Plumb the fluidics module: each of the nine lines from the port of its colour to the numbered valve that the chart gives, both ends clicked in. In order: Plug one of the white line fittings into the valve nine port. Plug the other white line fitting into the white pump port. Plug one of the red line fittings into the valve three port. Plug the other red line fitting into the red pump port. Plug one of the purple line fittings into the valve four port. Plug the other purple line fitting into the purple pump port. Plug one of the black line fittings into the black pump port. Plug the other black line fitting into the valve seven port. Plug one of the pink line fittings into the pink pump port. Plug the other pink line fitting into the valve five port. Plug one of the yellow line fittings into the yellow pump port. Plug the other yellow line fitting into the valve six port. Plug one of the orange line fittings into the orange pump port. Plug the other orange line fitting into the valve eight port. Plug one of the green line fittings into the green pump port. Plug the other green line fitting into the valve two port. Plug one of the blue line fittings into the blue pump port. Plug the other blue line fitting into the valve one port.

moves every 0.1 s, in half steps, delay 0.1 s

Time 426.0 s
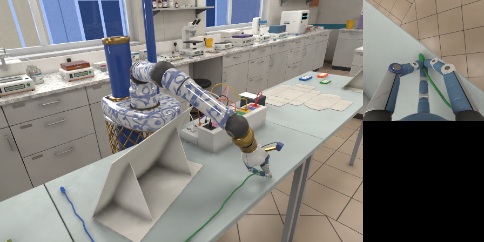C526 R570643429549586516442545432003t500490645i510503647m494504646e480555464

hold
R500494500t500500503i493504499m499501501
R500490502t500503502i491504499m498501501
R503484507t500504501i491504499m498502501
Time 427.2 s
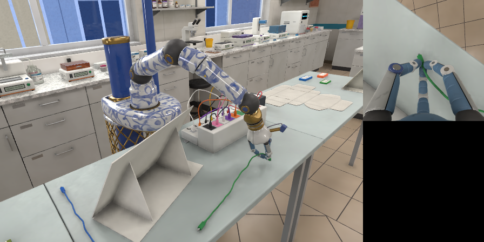C526 R579640455534594507435529430004t500487647i506506646m491504647e493538477

R530462624487500524500e558452598
R522442615487498524500
R513424605485494523500
R504406591485490523500
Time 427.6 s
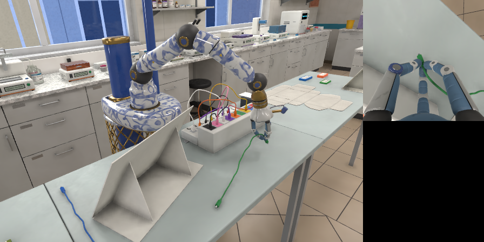C526 R584631480519598498432511427004t500487647i506506646m491504647e505527497

R496394579485486525500
R489384563487482526500
R483382556489478524500
R477384554492478521500
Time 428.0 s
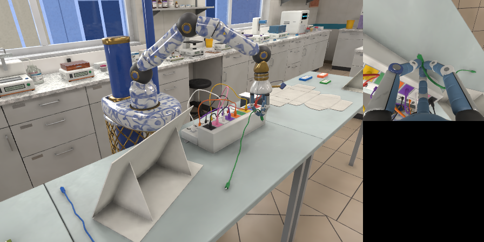C526 R583608495503599488440492420004t500487647i506506646m491504647e506517514

R473396560494478517500
R473430572498478512500
R471470582500478508500e479474524
R469518590501478506500
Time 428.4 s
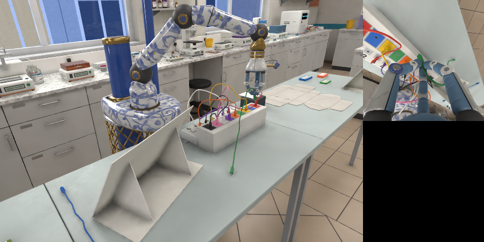C526 R577590509496599484455484412004t500487647i506506646m491504647e502509523

R468554587501480506500
R471572572501484504500
R475572550502488502500
R482558527502492500500
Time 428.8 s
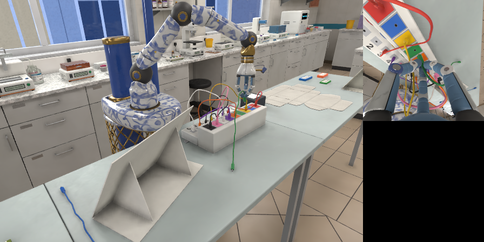C526 R571601526495598483468482407004t500487647i506506646m491504647e500506528

R487540512502496500500
R493520503
R498506500
hold
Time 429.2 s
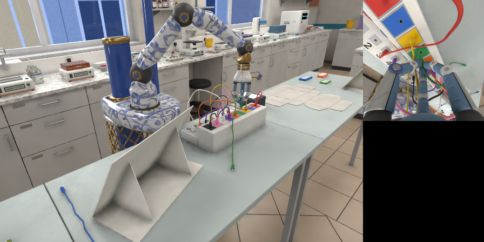C526 R569609528495598484470483406004t500487647i506506646m491504647e501507528

hold
R503506495497500504500
R504512491494500507500
R502516492495500505500
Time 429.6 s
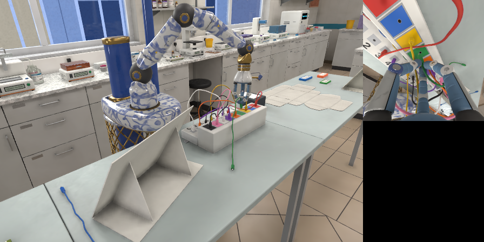C526 R569609527493598482471481406004t500487647i505506646m491504647e502508528

R499516496
R495514497
R493514496
R493510496
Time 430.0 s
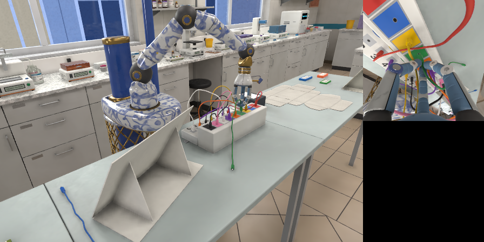C526 R569613526492598481471479407004t500487647i505506646m491503647e504510529

R496508499
R504510503
R509514508502500500500
R509512506t500502500i503497501m501501500
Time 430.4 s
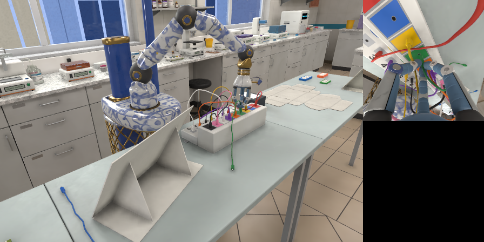C526 R569614527492598481471479407003t500487647i504506646m493504647e505510529

Ri506495501m501500500
Rt500502500i507495502
Ri505494501m500498500
Rt500499500i501495499m500496499
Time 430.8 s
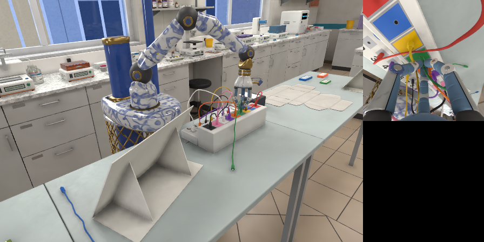C526 R569615527492598482471480406004t500490646i511503648m493506647e506511529

Rt500497501i496497498m500494499
Rt500499500i493502498m502498499
R498504502t500505498i487499495m509495495
R498502502
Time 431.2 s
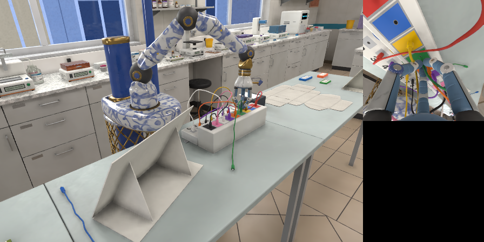C526 R569615527492598482471480406004t500490646i510502648m492505648e506511529

R498500502
Rt500504498i489497494m510494494
Rt500505498i488496494m511494494
Rt500506497i487495493m512493493
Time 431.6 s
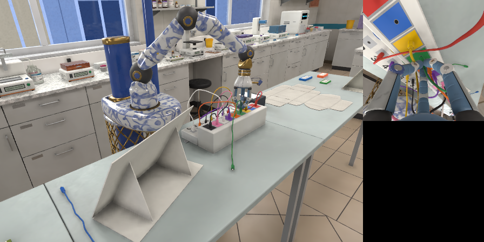C526 R569615527492598482471480406003t500491645i509502647m492505648e505511529

Rt500507497i486495492m513493492
Rt500507496i485494491m514492491
Rt500508496i484494491m515491491
R500502502t500509495i483493490m516491489
